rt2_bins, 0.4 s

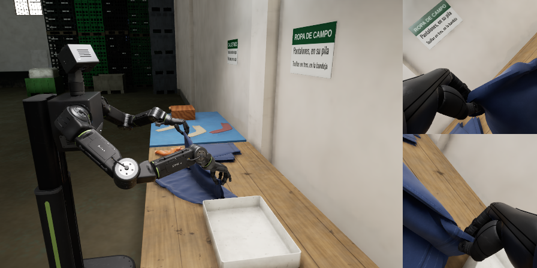R 668 -218 910, 13 5 -99, 94 31 14, 1, tips 13 23 104, 18 36 103, 3 37 104, -10 38 102, -23 71 92. L 559 174 1030, 48 -13 -87, -84 22 -50, 0, tips 14 -30 105, 18 -42 105, 4 -42 106, -10 -39 102, -23 -40 91. Base. Camera 408 -1358 1470, 15 95 -28, 99 -16 -1

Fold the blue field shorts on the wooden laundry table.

0 127 128 129 128 128 128 255 128 128 128 128 128 128 128 128 128 128 128 128 128 128 128 126 128 129 128 128 128 255 128 128 128 128 128 128 128 128 128 128 128 128 128 128 128 129 128 128
